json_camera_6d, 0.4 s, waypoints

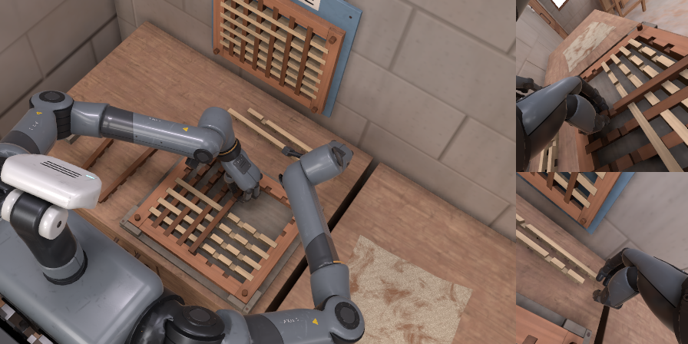R 172 -6 1514, -7 48 87, 58 -70 43, 17, tips 17 30 123, 25 64 124, 6 63 124, -13 41 67. L -50 52 1512, -14 44 89, -82 -56 14, 7, tips 16 -35 123, 25 -59 125, 6 -60 124, -14 -43 56. Base. Camera 2264, 7 -48 -87
{"right": {"position": [0.172, -0.006, 1.514], "rotation": [-0.815, -0.532, 0.230, 0.575, -0.697, 0.428], "gripper": 0.017, "thumb": [0.017, 0.030, 0.123], "index": [0.025, 0.064, 0.124], "middle": [0.006, 0.063, 0.124], "ring": [-0.013, 0.041, 0.067]}, "left": {"position": [-0.050, 0.052, 1.512], "rotation": [-0.555, 0.708, -0.437, -0.820, -0.555, 0.141], "gripper": 0.007, "thumb": [0.016, -0.035, 0.123], "index": [0.025, -0.059, 0.125], "middle": [0.006, -0.060, 0.124], "ring": [-0.014, -0.043, 0.056]}, "base": [0.000, 0.000, 0.000]}

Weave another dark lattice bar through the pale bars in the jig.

{"right": {"position": [0.172, -0.006, 1.513], "rotation": [-0.815, -0.532, 0.229, 0.575, -0.697, 0.428], "gripper": 0.017, "thumb": [0.016, 0.030, 0.123], "index": [0.025, 0.063, 0.124], "middle": [0.006, 0.063, 0.124], "ring": [-0.013, 0.041, 0.067]}, "left": {"position": [-0.046, 0.056, 1.514], "rotation": [-0.554, 0.702, -0.448, -0.819, -0.557, 0.138], "gripper": 0.000, "thumb": [0.022, -0.070, 0.104], "index": [0.023, -0.038, 0.116], "middle": [0.006, -0.043, 0.115], "ring": [-0.013, -0.042, 0.057]}, "base": [0.000, 0.000, -0.001]}
